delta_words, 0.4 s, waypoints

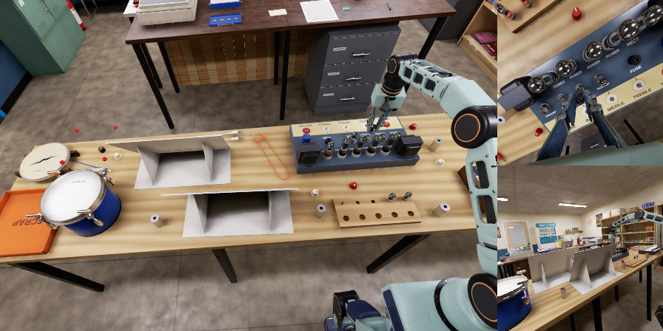R 462 798 734, 1 100 0, -98 1 21, 19. Base. Camera 945, -5 82 57, 100 6 0

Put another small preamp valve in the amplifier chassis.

R right 2 down 16 away 3 tipaway 1 cw 1 close 9 B501501501
